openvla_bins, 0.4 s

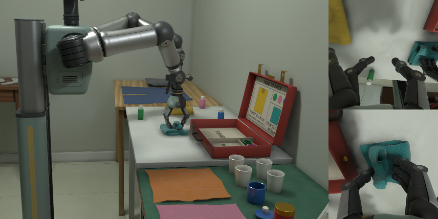R 58 72 1789, -3 97 24, -99 0 -13, 40, tips 0 -30 145, 23 28 146, 0 28 147, -23 28 146. L 50 -56 1952, -8 96 25, 14 26 -95, 40, tips 0 30 145, 23 -103 129, 0 -28 147, -23 -102 129. Base. Camera 1312, 3 -97 -24

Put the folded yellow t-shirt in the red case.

141 113 126 128 128 128 81 128 128 128 128 128 128 128 128 128 128 128 128 128 128 128 128 128 128 82 128 128 128 128 128 128 128 128 128 128 128 128 128 128 128
